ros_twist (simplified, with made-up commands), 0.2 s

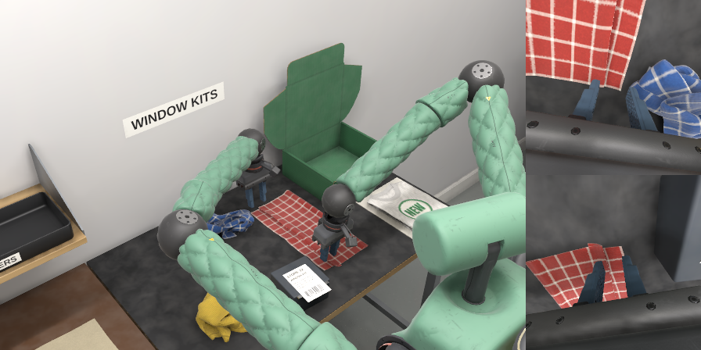R 546 -109 54, 10 1 -99, -1 100 1, 26. L 869 -104 53, -11 0 -99, -2 100 0, 39. Base. Camera -289 776 1223, 63 -50 -59, -62 -78 -2

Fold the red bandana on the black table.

right_twist: {linear: {x: 0.010, y: 0.022, z: -0.057}, angular: {x: 0.00, y: 0.03, z: 0.00}}
right_gripper: {position: 0.026}
left_twist: {linear: {x: 0.004, y: 0.024, z: -0.058}, angular: {x: 0.01, y: 0.01, z: 0.00}}
left_gripper: {position: 0.026}
cmd_vel: {linear: {x: 0.000, y: 0.000}, angular: {z: 0.00}}
